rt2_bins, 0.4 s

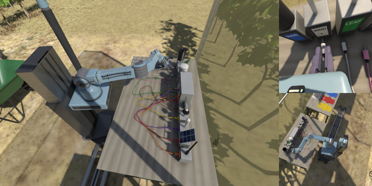R 745 270 55, 77 -12 -63, -16 -99 0, 10. Camera 492 -643 812, -4 63 -77, 100 0 -6

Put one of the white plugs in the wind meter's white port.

0 140 126 127 128 130 128 255
